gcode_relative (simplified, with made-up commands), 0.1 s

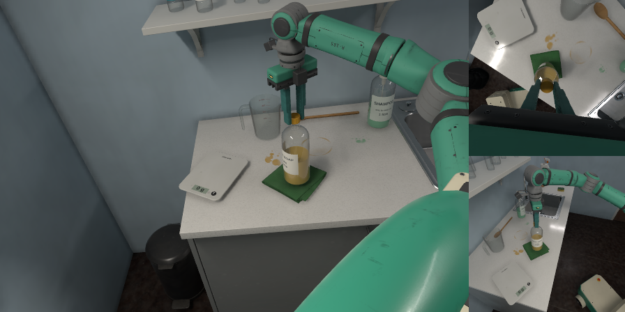R 414 589 256, 0 0 -100, 96 -28 0, 33. Camera -248 38 825, 48 62 -62, 71 -69 -14

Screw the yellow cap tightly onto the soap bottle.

G91 G1 X-0.2 Y-0.8 Z-1.4 A0.0 B0.0 C0.0 S22.7
